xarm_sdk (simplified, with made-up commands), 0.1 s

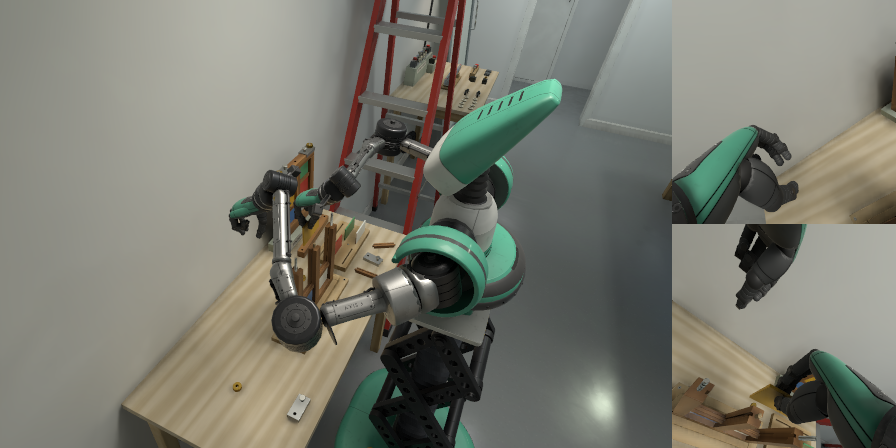R 417 26 382, 4 -11 -99, 100 -8 5, 0, tips 14 39 124, 22 53 125, 7 54 125, -10 43 56, -22 42 51. L 517 159 413, 0 0 -100, -100 -1 0, 30, tips 15 -24 124, 23 -70 125, 6 -69 125, -10 -40 66, -21 -39 60. Base. Camera -33 886 1158, 30 -72 -62, -90 -43 5
right.set_servo_cartesian([417.5, 26.3, 382.4, 177.4, 6.1, 85.1])
right.set_gripper_position(0)
right.move_thumb(13.7, 38.8, 124.3)
right.move_index(22.0, 52.6, 125.5)
right.move_middle(6.7, 54.4, 125.0)
right.move_ring(-10.0, 42.5, 56.1)
right.move_little(-21.8, 41.6, 51.2)
left.set_servo_cartesian([516.9, 158.6, 412.6, 180.0, -0.2, -89.5])
left.set_gripper_position(266)
left.move_thumb(15.3, -24.2, 124.2)
left.move_index(23.3, -69.6, 125.3)
left.move_middle(6.2, -68.9, 124.9)
left.move_ring(-10.1, -40.1, 66.1)
left.move_little(-21.1, -38.6, 59.6)
base.move(0.0, 0.0, 0.0)

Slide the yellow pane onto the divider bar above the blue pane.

right.set_servo_cartesian([402.0, 68.4, 379.0, 180.1, 2.7, 88.3])
right.set_gripper_position(2)
right.move_thumb(16.8, 57.8, 117.2)
right.move_index(20.1, 40.0, 120.0)
right.move_middle(5.5, 46.3, 120.7)
right.move_ring(-10.4, 42.0, 56.5)
right.move_little(-21.1, 40.8, 51.1)
left.set_servo_cartesian([516.2, 158.4, 411.4, 180.0, -0.2, -89.4])
left.move_thumb(15.2, -24.5, 124.2)
left.move_middle(6.2, -68.7, 124.9)
left.move_ring(-10.2, -40.1, 65.5)
left.move_little(-20.7, -38.7, 59.6)
base.move(0.0, 0.1, 0.0)
